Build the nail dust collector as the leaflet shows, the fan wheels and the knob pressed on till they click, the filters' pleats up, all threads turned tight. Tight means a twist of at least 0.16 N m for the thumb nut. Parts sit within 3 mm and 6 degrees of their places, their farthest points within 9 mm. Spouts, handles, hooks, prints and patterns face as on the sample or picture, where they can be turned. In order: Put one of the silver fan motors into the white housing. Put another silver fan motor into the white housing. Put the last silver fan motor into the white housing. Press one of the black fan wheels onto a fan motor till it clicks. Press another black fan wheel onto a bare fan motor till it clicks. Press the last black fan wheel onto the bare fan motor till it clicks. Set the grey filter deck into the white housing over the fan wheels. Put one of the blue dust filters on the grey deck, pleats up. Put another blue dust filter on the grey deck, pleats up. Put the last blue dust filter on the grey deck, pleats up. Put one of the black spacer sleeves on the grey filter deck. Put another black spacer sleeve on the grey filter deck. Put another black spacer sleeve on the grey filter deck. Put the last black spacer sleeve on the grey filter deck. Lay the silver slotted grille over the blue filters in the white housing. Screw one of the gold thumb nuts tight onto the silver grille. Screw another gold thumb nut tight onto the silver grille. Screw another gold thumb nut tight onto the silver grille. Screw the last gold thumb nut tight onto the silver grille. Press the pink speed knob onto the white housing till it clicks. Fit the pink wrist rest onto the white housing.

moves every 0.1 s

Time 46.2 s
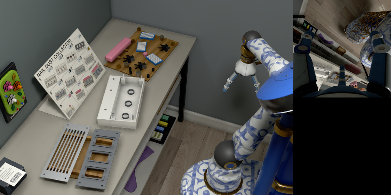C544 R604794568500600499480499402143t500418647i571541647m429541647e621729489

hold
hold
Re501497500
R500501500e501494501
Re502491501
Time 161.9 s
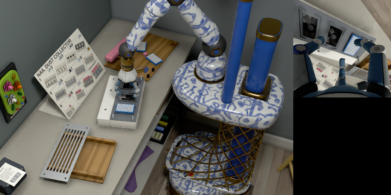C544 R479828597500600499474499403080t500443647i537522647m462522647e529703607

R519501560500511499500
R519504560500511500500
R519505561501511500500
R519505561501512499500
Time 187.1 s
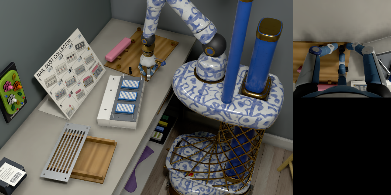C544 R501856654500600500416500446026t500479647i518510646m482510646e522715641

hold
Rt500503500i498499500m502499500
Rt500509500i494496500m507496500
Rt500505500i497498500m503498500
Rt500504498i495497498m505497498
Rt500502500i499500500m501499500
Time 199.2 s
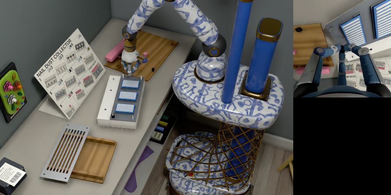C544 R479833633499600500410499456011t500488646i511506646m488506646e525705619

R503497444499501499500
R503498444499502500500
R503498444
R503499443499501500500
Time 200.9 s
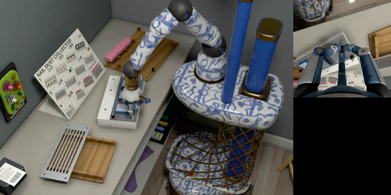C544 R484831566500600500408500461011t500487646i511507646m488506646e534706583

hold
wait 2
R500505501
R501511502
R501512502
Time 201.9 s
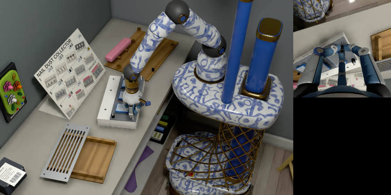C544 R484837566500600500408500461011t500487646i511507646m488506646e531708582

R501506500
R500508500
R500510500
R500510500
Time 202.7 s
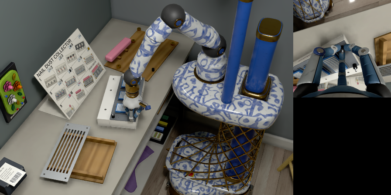C544 R484844566500600500408500461011t500487646i511507646m488507646e527712580

hold
hold
Rt500504499i494498498m506497497
R500499500t500501500i499500500m501500500
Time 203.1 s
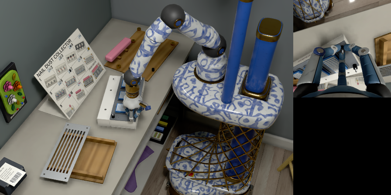C544 R484844566500600500408500461011t500487646i511507646m488507646e526712580

Rt500499500i501500500m499500500
R500499500t500498500i501501500m499501500
R500498500t500497499i502501499m499501499
Rt500497499i502501499m498501499
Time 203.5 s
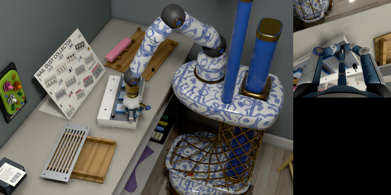C544 R484843566500600500408500461015t500486647i513508647m486508647e527712581

R501496500t500494500i505503500m495503500
R501492500t500494500i505503500
R500485500
R500479503t500498500
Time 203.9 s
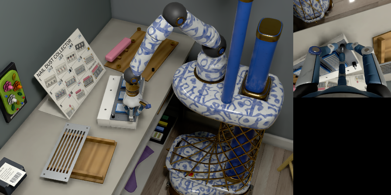C544 R484840566500600500408500461026t500479646i518510646m482510647e529710581

R499471515500496500500
R498467529501491500500
R497475546501487500500
R496488557501485499500
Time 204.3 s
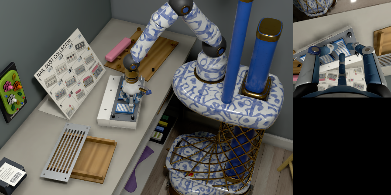C544 R483828578499600500413499451028t500478646i519511646m481511647e534702591

R495498563501483499500
R495502564501483499500
R496504564501483500500e492501530
R496505564501482500500e492502529
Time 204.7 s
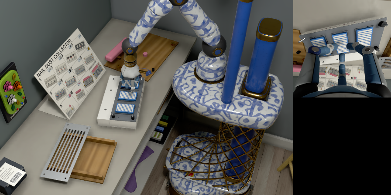C544 R481828604500600499428500431028t500478646i519511646m481511647e532701605

R495505563501481500500
R495505563501481500500
R496505564501482500500
R496505564501482500500
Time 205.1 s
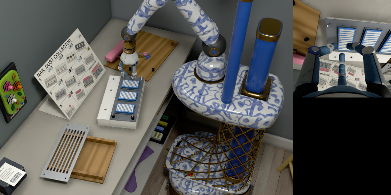C544 R478830631500600499449499414028t500478646i519511646m481511647e528703620

R496507563502482500500
R496509562502483500500
R496515557501484500500
R497520550501486500500
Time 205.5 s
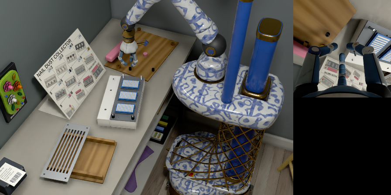C544 R476834654500600499469499405028t500478646i519511646m481511647e525710636

R497525537501489500500
R498528525501491500500
R498525513501493500500
R499519505501496500500
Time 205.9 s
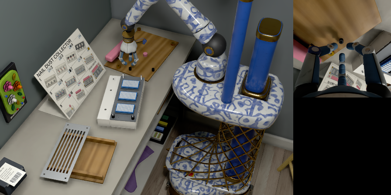C544 R475845668500600499485499401028t500478646i519511646m481511647e521719646

R500511501
R500504500500499501500
hold
hold
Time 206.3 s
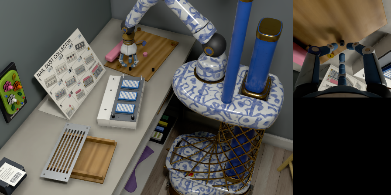C544 R475849669500600500488500401028t500478646i519511646m481511647e520721647

hold
R502504500
R503509501
R502511501
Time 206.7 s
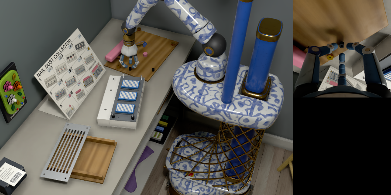C544 R476851669500600500488500401028t500478646i519511646m481511647e519721648

R501511501
R501510500
R500508500
R499505500
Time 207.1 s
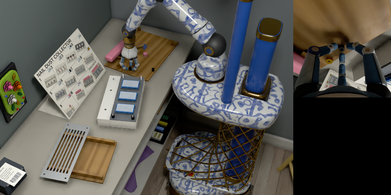C544 R476855669500600500487500401028t500478646i519511646m481511647e518724649

R500504500
hold
hold
hold
Rt500505501i496498501m505497500
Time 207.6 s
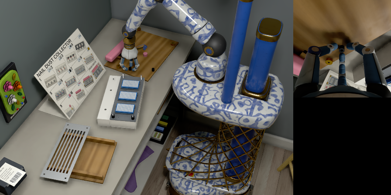C544 R476856669500600500487500401028t500478646i519511646m481511647e517725649

Rt500510501i491495501m510494500
Rt500505500i497498500m503498499
Rt500505498i493496497m507496497
Rt500508496i489494494m511494494
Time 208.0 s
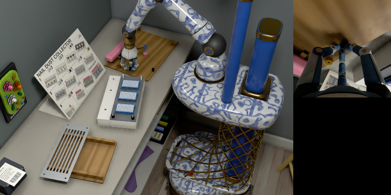C544 R476856669500600500487500401014t500485647i513508646m487507646e517725649

Rt500506498i493496497m508496497
R500496500t500506498i493496497m508496497
R500489500i492496497m508495497e502493493
R499480496i492495496m509495496e505487489
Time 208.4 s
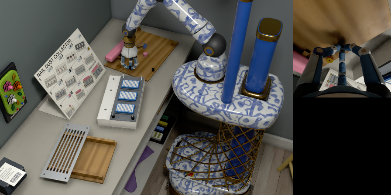C544 R476853669500600500487500401011t500487646i512507646m488506647e518724648

R498472489t500506497e508481486
R496469480m509495495e509478482
R493469470t500507497i491495496m510494495e508479477
R491473462i490495495m511493494
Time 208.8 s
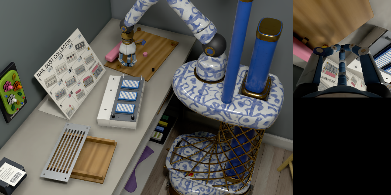C544 R474840659499600500487500401011t500487646i512506647m489506647e521715640

R490478460t500508496i489495494
R491483463
R492487468
R494491474
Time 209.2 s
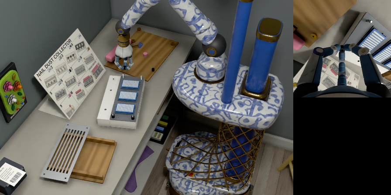C544 R471834646500600500488500401011t500487646i511506646m489506647e523710631

R495494480
R497496487
hold
Rm512494493
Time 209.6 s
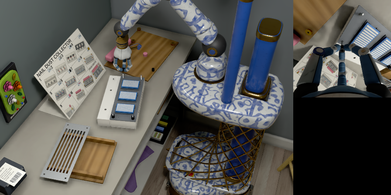C544 R469832640500600500488500401011t500487646i511506646m489506647e523708627

hold
hold
hold
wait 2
R498501499
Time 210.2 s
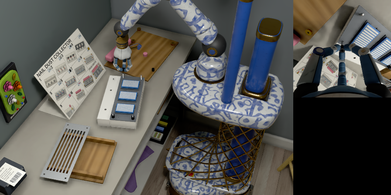C544 R469832640500600500488500401011t500487646i512506646m489506646e523709628

R496503499
R496505499
R498506500
R499507500
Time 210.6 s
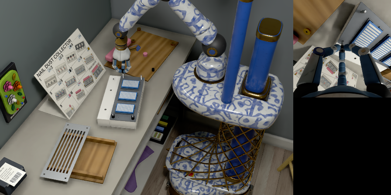C544 R468834640500600500488500401011t500487646i512506646m489506646e522710628

R500507500
R500506500
R500505500
R500504500
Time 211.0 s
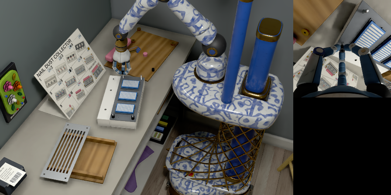C544 R468837640500600500488500401011t500487646i512506646m489506646e520712628

R500505500
R501508500
R501510500
R500511500
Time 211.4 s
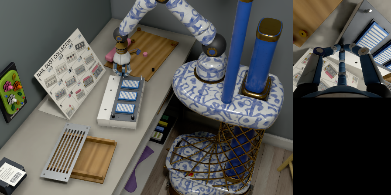C544 R468840640500600500488500401011t500487646i512506646m489506646e518713629

R500510500
R500508500
R500506500m512493493
hold
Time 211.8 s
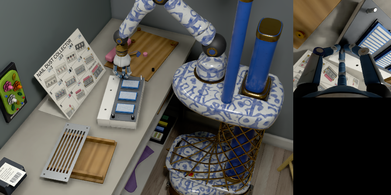C544 R468844640500600500488500401011t500487646i512506646m489506646e517715629

hold
hold
Rt500506497i492496496m509494494
R500499500t500502499i497499499m503498498
R500498500t500499500i501500500m499500500
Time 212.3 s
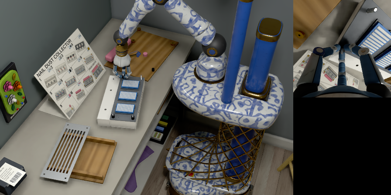C544 R468844640500600500488500401011t500486646i512507646m488506646e516715629

Rt500499500i501501500m499501500
R500498500t500498500i502501500m499501500
R500498500t500498500i502501500m498501500
R500496500t500495500i505503500m495503500
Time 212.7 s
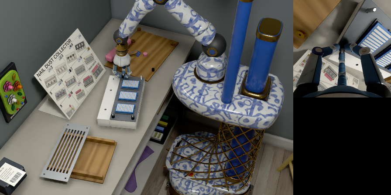C544 R468843640500600500488500401016t500484647i514508647m487507647e517715629

R501493500t500495500i505503500m495504500
R501486500t500496500
R502480501
R512475508t500499500m499501500
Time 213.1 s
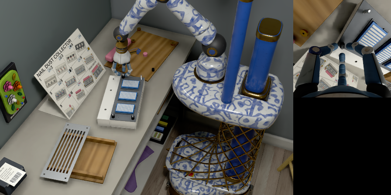C544 R468837640500600500488500401027t500479647i518510647m482511647e520712629

R524475516
R535488524
R542504528
R543514530
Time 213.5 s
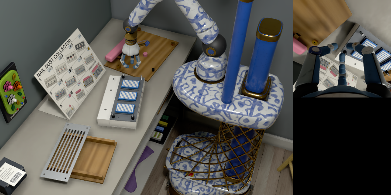C544 R482832649499600500488500401028t500479647i519511647m481511647e530705633

R543518529
R542520528
R540521526
R534520523
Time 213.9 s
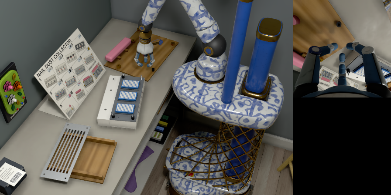C544 R499841661499600500488500401028t500478647i519511647m481511647e534706643

R527518518
R519516512
R512513508
R506508504
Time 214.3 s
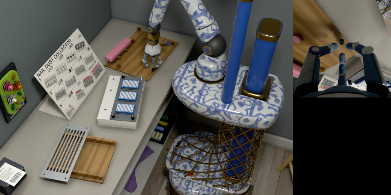C544 R508848667499600500488500401028t500478647i519511647m481511647e534709650

hold
hold
hold
hold
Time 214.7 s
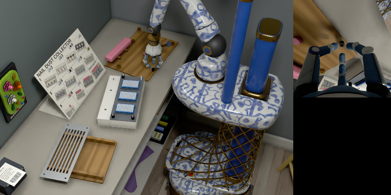C544 R508848667500600500487500401028t500478647i519511647m481511647e534710650

R500504500
R500509500
R499512501
R499511501
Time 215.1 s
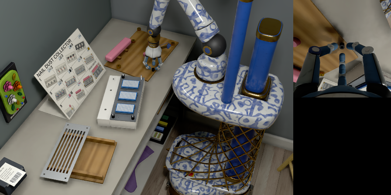C544 R508852667500600500487500401028t500478647i519511647m481511647e532712651

R500510500
R500508500
R500505500
R500503500
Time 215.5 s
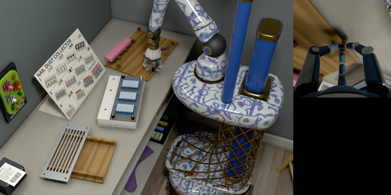C544 R508855667500600500487500401028t500478647i519511647m481511647e530715653

R500502500
hold
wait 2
Rt500506500i495497500m505497500
Rt500511500i490495500m509494500
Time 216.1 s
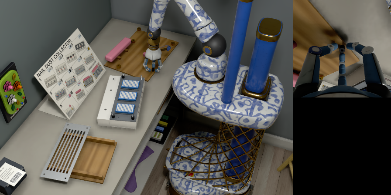C544 R508856667500600500487500401026t500480647i518510647m482511647e530715653

Rt500503499i496498499m503498499
Rt500506497i491495496m508495496
Rt500502499i498499499m502499499
Rt500506499i494496498m506497498
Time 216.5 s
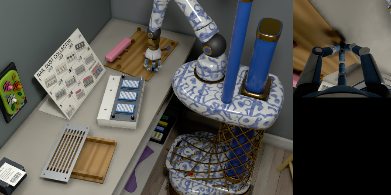C544 R508856667500600500487500401013t500486645i512507646m487507646e530715653

Rt500508498i490494496m510495496
Rt500509496i488493493m512493494
R500495500m511494494
R500488500
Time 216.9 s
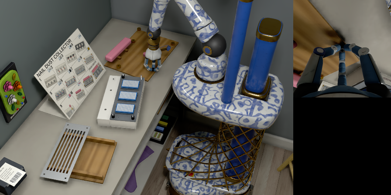C544 R508855667500600500487500401011t500487646i511507646m488507646e530715653

R498479495i489494494e507484485
R494470488e509479476
R489467478e510477470
R484469468e508480468
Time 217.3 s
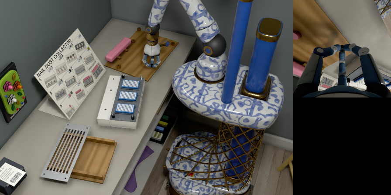C544 R506844662499600500487500401011t500487646i511507646m488507646e534706644

R480474462
R479479459
R480484462
R483487466
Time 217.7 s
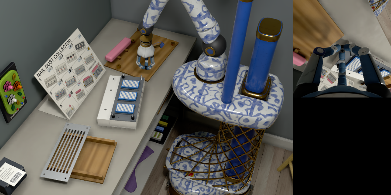C544 R498835648500600501488501401011t500487646i511507646m488507646e536701631

R486491473
R490493480
R493496488
R497498495
